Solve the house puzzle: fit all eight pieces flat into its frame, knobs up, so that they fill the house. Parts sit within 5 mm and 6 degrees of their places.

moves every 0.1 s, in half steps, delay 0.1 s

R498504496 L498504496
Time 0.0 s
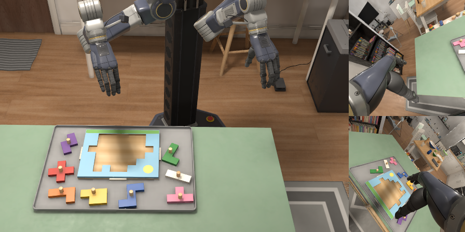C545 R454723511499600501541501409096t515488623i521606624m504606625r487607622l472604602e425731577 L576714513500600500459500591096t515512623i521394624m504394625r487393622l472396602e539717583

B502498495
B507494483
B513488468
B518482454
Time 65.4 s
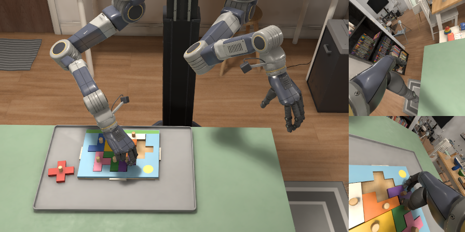C545 R466783477500600500573500432032t516523625i525571626m506570625r490540559l478540554e405735554 L585715465500600500442500581096t515512623i521394624m504394625r487393622l472396602e530713525

R454484487500514500500r500500502
R430496483500520500500r500500502
R409502479500524500500r500500502l501500501
R398504477500528500500r500500502l501500501e473492556
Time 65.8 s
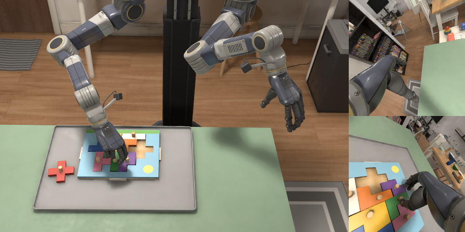C545 R455778475500600500566500425035t515522625i524572626m506571626r490540563l478539558e402732557 L585715465500600500442500581096t515512623i521394624m504394625r487393622l472396602e530713525

R395504477502530501500r500500502e472486554
R395504477502528501500l500500501e477488550
R395502475500528500500e480492549
R397502476499528502500e483492541
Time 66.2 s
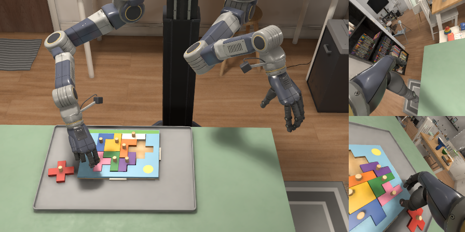C545 R432778471500600500548500412035t515522625i524572626m506571626r490540565l479539559e399731562 L585715465500600500442500581096t515512623i521394624m504394625r487393622l472396602e530713525

R409504479499524502500e484492540
R427506484500520500500
R454512487500514500500
R476516489
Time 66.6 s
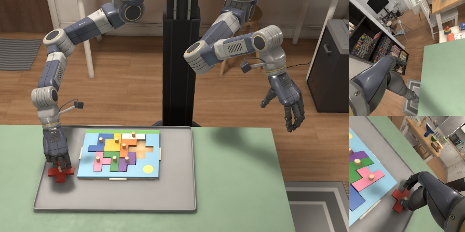C545 R412779467501600500531500405035t515522625i524572626m506571626r490540566l478539560e398729563 L585715465500600500442500581096t515512623i521394624m504394625r487393622l472396602e530713525

R490512493501502503500
hold
R501504496
R501504496500500500500
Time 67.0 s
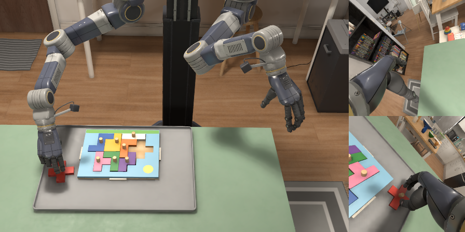C545 R409780466500600500528500404035t515522625i524572626m506571626r490540566l478539560e398730563 L585715465500600500442500581096t515512623i521394624m504394625r487393622l472396602e530713525

Rt500506500i500494500m500495500
R499512494t500507500
R497522493t499507500i500493500m500494500
R497526493t499506500i500493500m500494500
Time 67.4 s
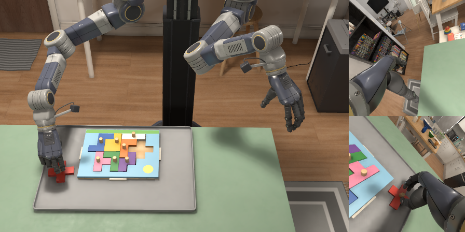C545 R409782466500600500528500404025t516527625i524566626m506567626r490540566l478539560e399730563 L585715465500600500442500581096t515512623i521394624m504394625r487393622l472396602e530713525

R499526494t500506500i500493500m500494500
R499524494t500506500i500493500m500494500
R499520494t500506499i500493499m500494499
Rt500507499i500493499m500494499
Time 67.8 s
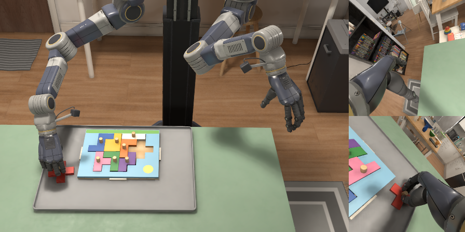C545 R409787466500600500528500404010t515534625i524558626m506559626r490540566l478539560e400733563 L585715465500600500442500581096t515512623i521394624m504394625r487393622l472396602e530713525

R499508497t500502500i500498500m500495500
Rt500504498i499498499m500499499
Rt501508497i499496498m500498498r500501498l500500498
Rt501511497i499495498m499497498r500500497l501500497
Rt501510497r500500497
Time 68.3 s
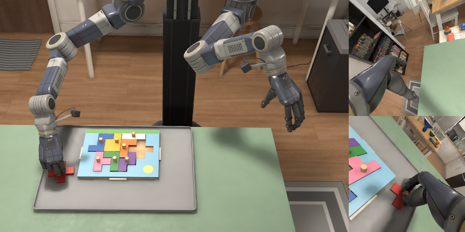C545 R409787466500600500528500404007t515535624i524556625m507557625r490540565l478539559e400733563 L585715465500600500442500581096t515512623i521394624m504394625r487393622l472396602e530713525

Rr500500497l501501497
Rm500496498r500500497
hold
Ri498495498r500500497l500500498
R499504494
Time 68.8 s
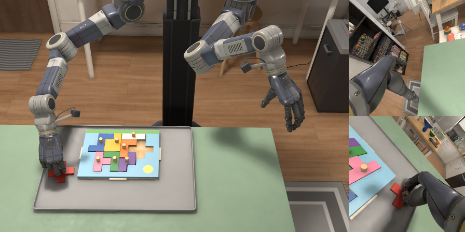C545 R409787466500600500528500404005t515536624i524556625m506557625r490540560l479540555e400733563 L585715465500600500442500581096t515512623i521394624m504394625r487393622l472396602e530713525

R499494494
R499478494r500501498l500501498e480482535
R501458496
R504448498
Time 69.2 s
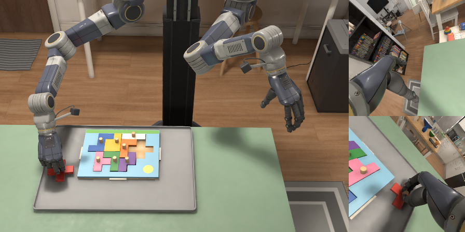C545 R409783466500600500528500404005t515536624i524556625m506557625r490541558l479541553e399732563 L585715465500600500442500581096t515512623i521394624m504394625r487393622l472396602e530713525

R517458504r499501499l500501499
R535476508501502498500
R558492517501504498500e483496551
R579500525500504500500r500502499e485500552
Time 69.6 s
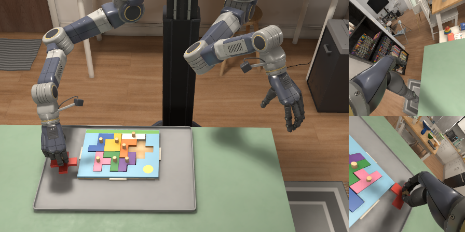C545 R415775468500600500526500404005t515536624i524556625m506557625r490542556l478542551e397728564 L585715465500600500442500581096t515512623i521394624m504394625r487393622l472396602e530713525

R592502531500504500500e489504550
R598502533500506500500e492508542
R601502532501506498500e495510533
R602502533501506498500e501516524
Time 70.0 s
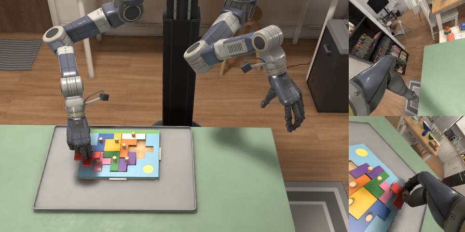C545 R435775476500600500523500403005t515536624i524556625m506557625r490543556l478542551e397729568 L585715465500600500442500581096t515512623i521394624m504394625r487393622l472396602e530713525

R601502532500506500500e505516515
R600502534501506498500e507516504
R600502534503504499500
R598504533502504501500
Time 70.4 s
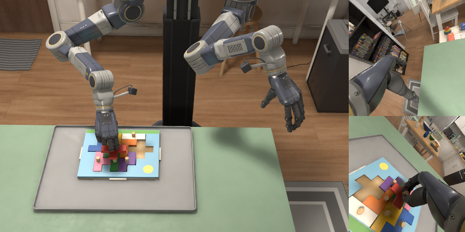C545 R457775485500600500518500402005t515536624i524556625m506557625r490543556l478542551e399733565 L585715465500600500442500581096t515512623i521394624m504394625r487393622l472396602e530713525

R589504529500506500500
R575506525
R552516515501502498500e513514494
R532526506e506510506
